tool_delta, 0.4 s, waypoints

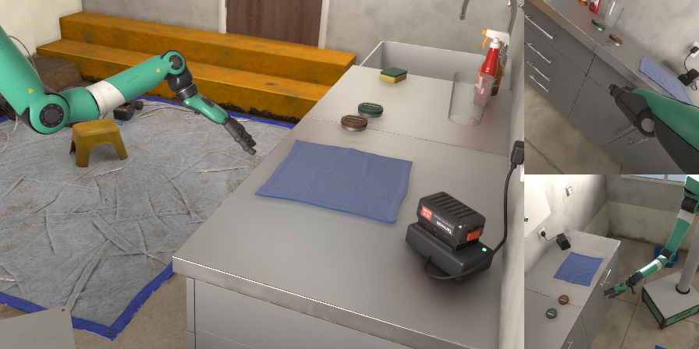R -116 722 1488, -5 100 1, 97 5 -23, 34, tips 72 128 92, 37 177 119, 6 187 130. Camera 815, 2 48 88, 100 -5 0

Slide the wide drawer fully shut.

done
